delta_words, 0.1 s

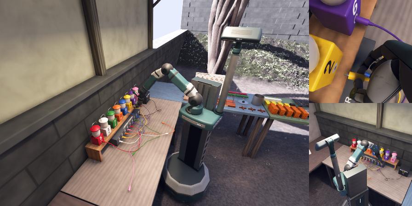R -200 848 1318, -58 73 -36, 30 61 74, 2, tips 17 34 107, 20 56 109, 7 45 63. Base. Camera 1752, 1 51 86, 100 -2 0

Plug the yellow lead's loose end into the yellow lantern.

R left 13 away 4 tipnear 4 cw 5 tipright 3 close 2t501509496i500493496m500500500
